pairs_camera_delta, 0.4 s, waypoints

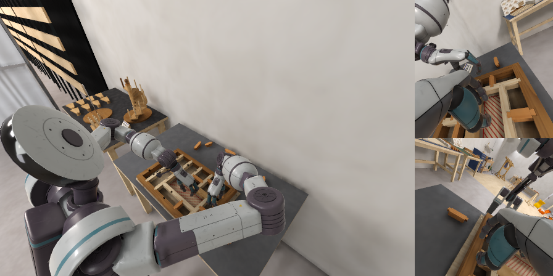R 56 360 1080, 6 79 62, -66 50 -57, 33, tips 21 31 153, 34 85 155, 9 85 154. L -117 326 1138, 6 79 62, -92 -20 35, 33, tips 21 -31 153, 33 -85 155, 9 -84 154. Base. Camera 1848, -6 -78 -63

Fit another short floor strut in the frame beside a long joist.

R: position x=+21 y=+99 z=-107 rotation rx=+0.2 ry=-1.9 rz=-1.4 grip=-1 thumb thumb_x=+0 thumb_y=+0 thumb_z=+0 index index_x=+0 index_y=+0 index_z=+0 middle middle_x=+0 middle_y=+0 middle_z=+0 | L: position x=+74 y=-44 z=+48 rotation rx=-1.0 ry=-20.1 rz=-16.3 grip=+1 thumb thumb_x=+0 thumb_y=+0 thumb_z=+0 index index_x=+0 index_y=+0 index_z=+0 middle middle_x=+0 middle_y=+0 middle_z=+0 | base forward=+0 left=+0 turn_left=+0.0
